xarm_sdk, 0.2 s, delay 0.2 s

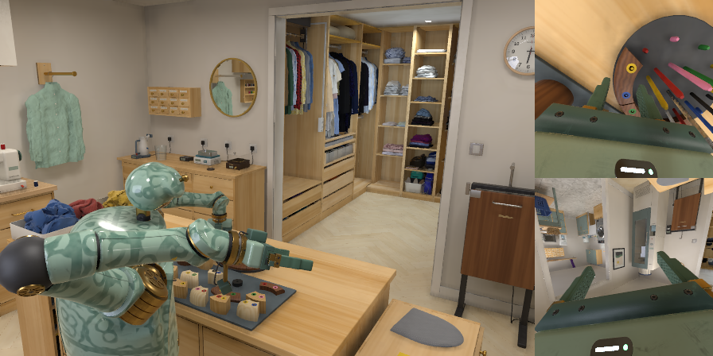R 401 -354 1296, 96 6 -29, -12 97 -21, 110. L 361 643 926, 1 0 -100, 96 -26 1, 47. Base. Camera 151 -1141 1671, 23 95 -23, 97 -23 1
right.set_servo_cartesian([400.9, -353.5, 1296.3, -143.7, 69.0, -138.4])
right.set_gripper_position(850)
left.set_servo_cartesian([361.1, 643.1, 925.8, 179.7, 0.0, 74.7])
left.set_gripper_position(367)
base.move(0.0, 0.0, 0.0)

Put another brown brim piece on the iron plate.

right.set_servo_cartesian([400.5, -353.8, 1296.3, -143.7, 69.0, -138.4])
left.set_servo_cartesian([316.1, 650.3, 1011.7, 179.8, 0.4, 70.6])
left.set_gripper_position(496)
